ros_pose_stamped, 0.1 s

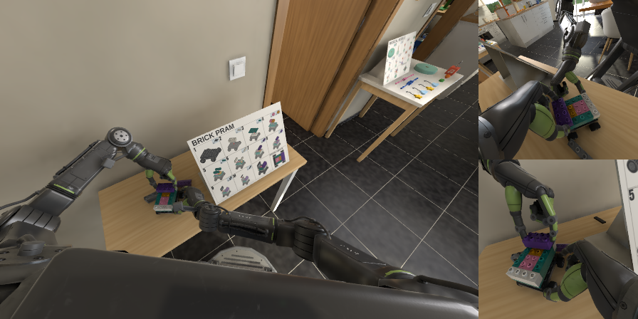R 316 280 792, -9 72 -68, 99 13 0, 51, tips 17 3 124, 16 94 126, 7 44 67, -10 41 59, -21 41 54. L 346 329 863, -33 -4 -94, -13 99 1, 37, tips 15 -12 124, 15 -84 125, 6 -45 63, -10 -43 56, -22 -42 51. Base. Camera 94 10 1424, 59 6 -81, 11 -99 0
right_pose: {position: {x: 0.3159, y: 0.2804, z: 0.7921}, orientation: {x: -0.606, y: -0.689, z: -0.264, w: 0.297}}
right_gripper: {position: 0.0507}
right_thumb: {thumb_x: 0.0172, thumb_y: 0.0033, thumb_z: 0.1242}
right_index: {index_x: 0.0160, index_y: 0.0937, index_z: 0.1260}
right_middle: {middle_x: 0.0066, middle_y: 0.0443, middle_z: 0.0667}
right_ring: {ring_x: -0.0096, ring_y: 0.0412, ring_z: 0.0595}
right_little: {little_x: -0.0211, little_y: 0.0408, little_z: 0.0538}
left_pose: {position: {x: 0.3455, y: 0.3290, z: 0.8632}, orientation: {x: 0.065, y: -0.983, z: 0.009, w: 0.171}}
left_gripper: {position: 0.0375}
left_thumb: {thumb_x: 0.0146, thumb_y: -0.0117, thumb_z: 0.1244}
left_index: {index_x: 0.0147, index_y: -0.0837, index_z: 0.1254}
left_middle: {middle_x: 0.0065, middle_y: -0.0447, middle_z: 0.0629}
left_ring: {ring_x: -0.0100, ring_y: -0.0432, ring_z: 0.0558}
left_little: {little_x: -0.0220, little_y: -0.0418, little_z: 0.0509}
base: {forward: 0.0000, left: 0.0000, turn_left: 0.000}

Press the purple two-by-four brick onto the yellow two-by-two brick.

right_pose: {position: {x: 0.3154, y: 0.2792, z: 0.7865}, orientation: {x: -0.607, y: -0.690, z: -0.260, w: 0.295}}
right_gripper: {position: 0.0362}
right_thumb: {thumb_x: 0.0140, thumb_y: 0.0095, thumb_z: 0.1246}
right_index: {index_x: 0.0151, index_y: 0.0856, index_z: 0.1269}
right_middle: {middle_x: 0.0066, middle_y: 0.0443, middle_z: 0.0671}
right_ring: {ring_x: -0.0097, ring_y: 0.0412, ring_z: 0.0594}
right_little: {little_x: -0.0216, little_y: 0.0405, little_z: 0.0540}
left_pose: {position: {x: 0.3463, y: 0.3242, z: 0.8624}, orientation: {x: 0.066, y: -0.983, z: 0.008, w: 0.171}}
left_gripper: {position: 0.0226}
left_thumb: {thumb_x: 0.0166, thumb_y: -0.0439, thumb_z: 0.1174}
left_index: {index_x: 0.0180, index_y: -0.0506, index_z: 0.1185}
left_ring: {ring_x: -0.0101, ring_y: -0.0435, ring_z: 0.0557}
left_little: {little_x: -0.0216, little_y: -0.0419, little_z: 0.0508}
base: {forward: 0.0000, left: 0.0001, turn_left: 0.000}
